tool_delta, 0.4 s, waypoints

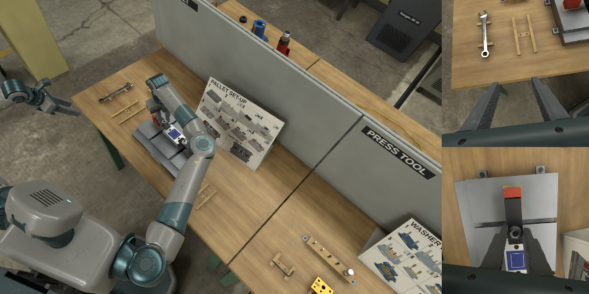R -165 1121 783, 0 100 0, 84 0 55, 28. L -571 1058 774, 38 85 37, 71 0 -71, 60. Base. Camera 1239, 9 86 50, 99 -10 0

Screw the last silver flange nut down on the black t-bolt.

R500501500500501383500 B500500500
